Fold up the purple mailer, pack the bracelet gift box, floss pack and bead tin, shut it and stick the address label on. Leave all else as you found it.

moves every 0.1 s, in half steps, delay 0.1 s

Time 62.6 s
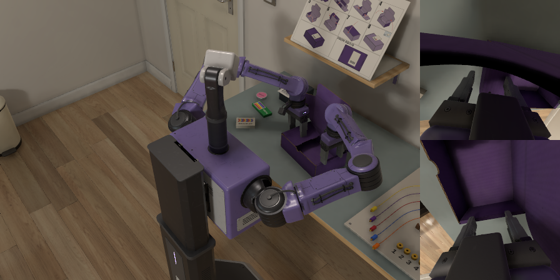C541 R599820578500600501588500547066e601754495 L574825626505600492548491412066e492746642

L499544512516502512500
L499538512514502509500
L500528508511500507500
L503518507507500504500
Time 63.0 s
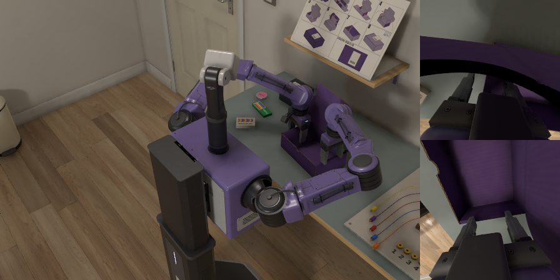C541 R599820578500600501588500547066e601754495 L573832628498600505547505412066e498746638

L503510505
hold
hold
L503504503500500502460
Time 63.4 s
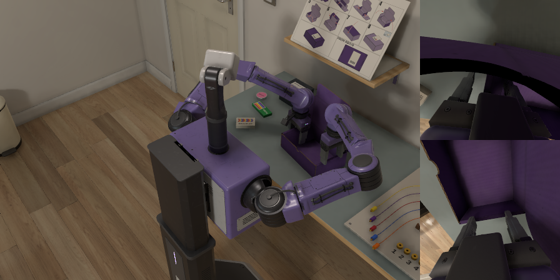C541 R599820578500600501588500547066e601754495 L573833628497600508547508412066e499746637

L503504503500500502460
L503504503500500502460
L503504505502500500465
hold
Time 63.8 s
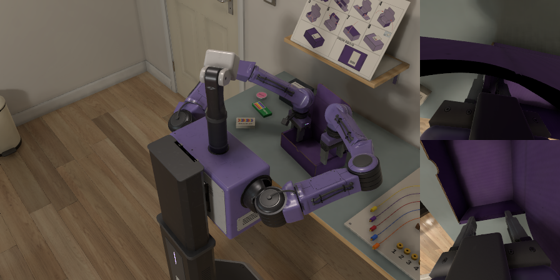C541 R599819578500600501588500547066e601754495 L573833628497600507547507412027e499746637

hold
L504508501
hold
hold
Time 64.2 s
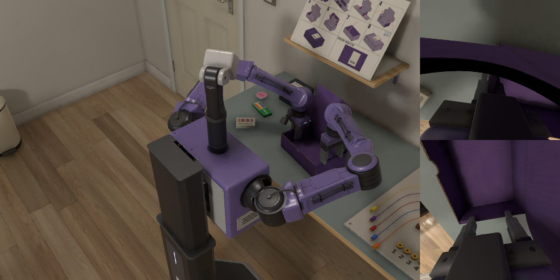C541 R599820578500600500588500547066e601754495 L572833629498600506547506412014e498746638

L507506497
L504506501503500503500
L503506503
L503506505
L501506506
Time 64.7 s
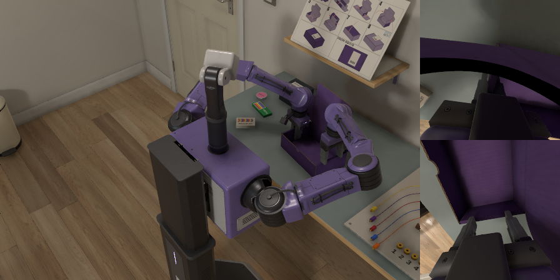C541 R599820578500600501588500547066e601754495 L572833629498600506547506412014e498746638

L501510506
L501520506
L503530505e510516500
L503542505
L503546505
